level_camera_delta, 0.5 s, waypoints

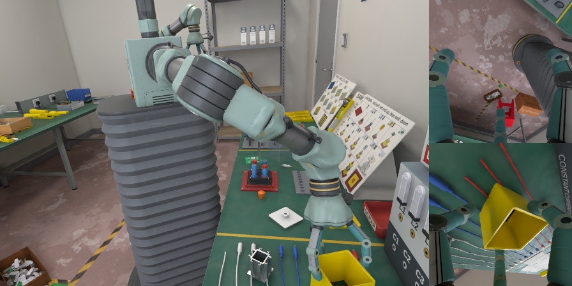R 216 460 423, 5 94 -33, 15 -33 -93, 90, tips 0 -49 147, 48 26 147, -49 27 147. L -102 99 1492, 0 100 0, 76 0 -66, 142, tips 0 82 147, 71 -41 147, -71 -41 147. Base. Camera 532, -3 37 93, 100 8 0

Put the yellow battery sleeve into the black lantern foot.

R499443511500502500484t500500500i491497500m509497500 L500500500500500500500 B500500500
